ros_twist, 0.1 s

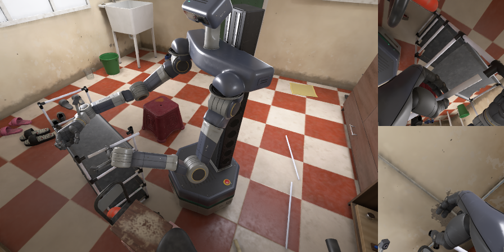R 698 -35 774, -14 99 -5, 99 14 -1, 34, tips 15 22 124, 23 71 125, 6 71 125, -10 40 66, -21 39 60. L 555 16 726, 23 -97 -7, 5 -6 100, 7, tips 15 -34 124, 24 -55 125, 6 -57 125, -10 -43 56, -22 -42 51. Base. Camera 467 693 1392, -32 -67 -67, -90 43 1

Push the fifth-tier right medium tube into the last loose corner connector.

right_twist: {linear: {x: -0.001, y: 0.002, z: -0.081}, angular: {x: 0.00, y: 0.00, z: 0.00}}
right_gripper: {position: 0.035}
right_thumb: {thumb_x: 0.000, thumb_y: 0.000, thumb_z: 0.000}
right_index: {index_x: 0.000, index_y: 0.000, index_z: 0.000}
right_middle: {middle_x: 0.000, middle_y: 0.000, middle_z: 0.000}
right_ring: {ring_x: 0.000, ring_y: 0.000, ring_z: 0.000}
right_little: {little_x: 0.000, little_y: 0.000, little_z: 0.000}
left_twist: {linear: {x: 0.000, y: 0.000, z: 0.000}, angular: {x: 0.00, y: 0.00, z: 0.00}}
left_gripper: {position: 0.000}
left_thumb: {thumb_x: 0.000, thumb_y: 0.000, thumb_z: 0.000}
left_index: {index_x: 0.000, index_y: 0.000, index_z: 0.000}
left_middle: {middle_x: 0.000, middle_y: 0.000, middle_z: 0.000}
left_ring: {ring_x: 0.000, ring_y: 0.000, ring_z: 0.000}
left_little: {little_x: 0.000, little_y: 0.000, little_z: 0.000}
cmd_vel: {linear: {x: 0.000, y: 0.000}, angular: {z: 0.00}}
